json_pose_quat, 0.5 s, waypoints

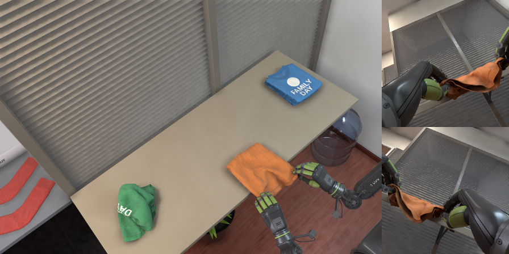R 434 -100 10, 88 35 -33, 35 0 94, 0, tips 16 45 122, 20 59 126, 4 59 125, -12 53 122, -28 55 109. L 445 63 14, 88 -34 -32, -34 1 -94, 0, tips 16 -48 121, 21 -61 126, 4 -60 124, -13 -56 121, -28 -58 109. Base. Camera 74 561 1290, 52 -31 -79, -63 -76 -12
{"right": {"position": [0.434, -0.100, 0.010], "rotation": [0.294, 0.501, 0.643, 0.500], "gripper": 0.000, "thumb": [0.016, 0.045, 0.122], "index": [0.020, 0.059, 0.126], "middle": [0.004, 0.059, 0.125], "ring": [-0.012, 0.053, 0.122], "little": [-0.028, 0.055, 0.109]}, "left": {"position": [0.445, 0.063, 0.014], "rotation": [0.301, -0.496, 0.645, -0.498], "gripper": 0.000, "thumb": [0.016, -0.048, 0.121], "index": [0.021, -0.061, 0.126], "middle": [0.004, -0.060, 0.124], "ring": [-0.013, -0.056, 0.121], "little": [-0.028, -0.058, 0.109]}, "base": [0.000, 0.000, 0.000]}

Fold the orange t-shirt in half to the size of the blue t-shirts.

{"right": {"position": [0.430, -0.102, 0.011], "rotation": [0.294, 0.501, 0.642, 0.500], "thumb": [0.018, 0.064, 0.112], "index": [0.020, 0.043, 0.119], "middle": [0.004, 0.053, 0.122], "ring": [-0.013, 0.053, 0.122]}, "left": {"position": [0.441, 0.063, 0.015], "rotation": [0.302, -0.495, 0.644, -0.498], "thumb": [0.018, -0.065, 0.112], "index": [0.020, -0.044, 0.119], "middle": [0.005, -0.056, 0.122], "ring": [-0.013, -0.057, 0.121]}, "base": [0.001, 0.000, 0.000]}
